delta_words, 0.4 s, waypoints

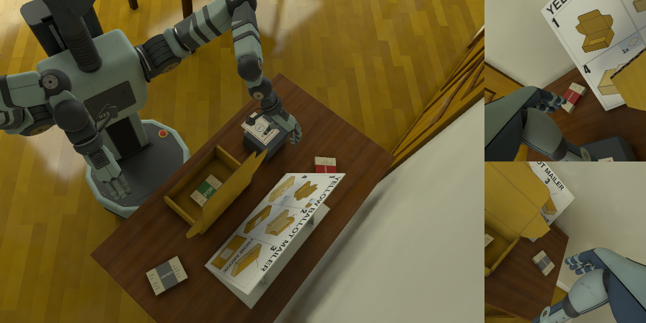R -257 881 325, 0 100 0, 56 0 -83, 81, tips 13 -10 103, 18 89 104, 3 90 105, -11 90 102. L 195 1029 526, -2 99 -14, -95 3 33, 81, tips 12 10 103, 18 -86 105, 3 -89 105, -11 -91 102. Base. Camera 1184, 6 92 39, 100 -7 0

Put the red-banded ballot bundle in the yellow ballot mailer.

R right 0 L right 142 down 59 near 27 tipnear 6 ccw 13 tipleft 1t500500500i500497499m500500500 B500500500
